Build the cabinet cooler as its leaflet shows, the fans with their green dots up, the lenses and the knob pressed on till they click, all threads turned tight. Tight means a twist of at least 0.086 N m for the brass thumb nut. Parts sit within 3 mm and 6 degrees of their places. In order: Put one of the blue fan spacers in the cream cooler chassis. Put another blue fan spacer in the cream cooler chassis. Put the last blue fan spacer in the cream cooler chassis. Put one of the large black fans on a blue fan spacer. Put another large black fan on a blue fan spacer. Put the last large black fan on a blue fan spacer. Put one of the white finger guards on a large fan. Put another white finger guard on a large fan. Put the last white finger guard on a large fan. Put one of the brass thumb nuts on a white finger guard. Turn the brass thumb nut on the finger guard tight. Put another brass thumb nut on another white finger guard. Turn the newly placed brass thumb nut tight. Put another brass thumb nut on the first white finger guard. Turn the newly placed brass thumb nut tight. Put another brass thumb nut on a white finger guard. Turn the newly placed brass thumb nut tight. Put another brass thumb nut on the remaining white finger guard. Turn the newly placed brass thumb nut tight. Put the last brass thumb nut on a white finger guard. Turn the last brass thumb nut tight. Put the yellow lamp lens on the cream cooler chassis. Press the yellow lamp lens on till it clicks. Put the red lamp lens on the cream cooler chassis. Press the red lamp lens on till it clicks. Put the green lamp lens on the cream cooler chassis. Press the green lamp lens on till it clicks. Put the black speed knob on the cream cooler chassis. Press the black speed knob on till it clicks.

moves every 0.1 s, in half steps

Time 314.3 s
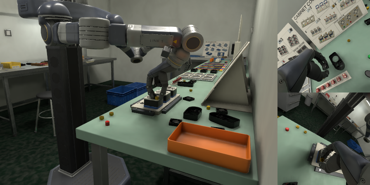C514 R517548426500600501424500565017t515531624i524563625m507563625r490540566l479539560e465493406 L568540554500600500412500547023t515472624i524434626m506434626r490460566l479461559e494524614

Rm500501501
hold
Rt500505500i500496500m499494499
R497498501m500494499
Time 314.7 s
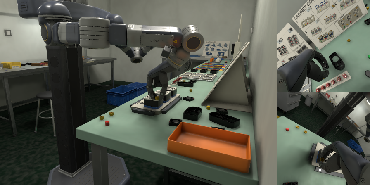C514 R517548426500600500424500565013t515533624i524561625m506561625r490540566l479539560e466493406 L568540554500600500412500547023t515472624i524434626m506434626r490460566l479461559e494524614

Ri500495500m500494499
Ri500499499m500499499
Rt501511496i499496498m499496498r500500498l500500498
Rt502519493i499493497m499492496r500500497l501500497
R497500501500520500500t502522491i498491497m499491496e491496492
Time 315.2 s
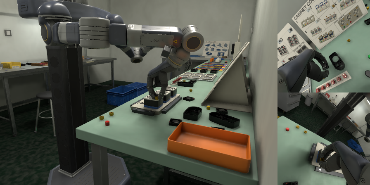C514 R517548425500600500424500565008t515535624i523558624m506558625r490540564l479539558e466493406 L568540554500600500412500547023t515472624i524434626m506434626r490460566l479461559e494524614

R496500502500564500500m500490496r500500497l501501497
R496498499500598500500t501518494i499493498m500493497r500500497
R496498499501608498500t501519493i499492497m500492497l501501498e408514440
R496498499501610498500t501520492i499491497m500491496r500500497l500500498
